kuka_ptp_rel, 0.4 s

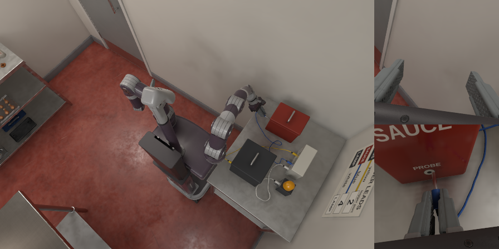R joints -8 25 62 48 131 -62 127, 502 -277 64, 1 -68 -74, -100 -3 1, 13. L joints 102 0 54 124 -71 -75 -161, 204 489 178, 83 50 -26, 56 -78 28, 94. Torso joints 697. Base. Camera -250 -379 1451, 26 31 -91, 60 -79 -10

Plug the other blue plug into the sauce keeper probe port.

R: PTP_REL {A1 1.10, A2 2.91, A3 -1.56, A4 -1.68, A5 1.08, A6 0.94, A7 -1.89}
R: GRIP(0.0)
L: PTP_REL {A1 0.05, A2 0.01, A3 0.00, A4 -0.01, A5 -0.05, A6 -0.01, A7 0.01}
